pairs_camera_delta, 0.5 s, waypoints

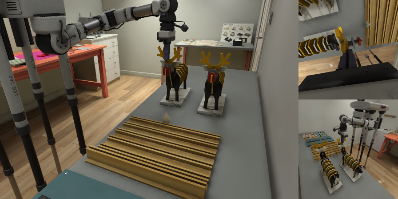R 83 -201 951, 0 93 38, -37 35 -86, 5. Base. Camera 493, -2 -91 -41

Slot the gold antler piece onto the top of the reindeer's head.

position x=+1 y=+16 z=+9 rotation rx=+2.7 ry=+0.3 rz=-0.9 grip=-5 | base forward=+0 left=+0 turn_left=+0.0
